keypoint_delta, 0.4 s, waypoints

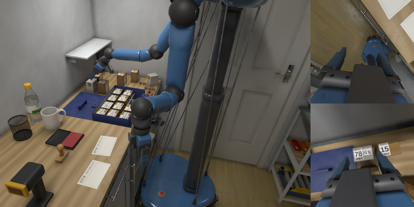R -402 692 1440, -58 81 13, 23 0 97, 85. L -20 638 625, 0 100 0, -38 0 93, 94. Base. Camera 1639, 3 53 85, 100 -6 0

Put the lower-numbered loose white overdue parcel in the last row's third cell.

R472541508501502499501501499 L501500500 B500500500
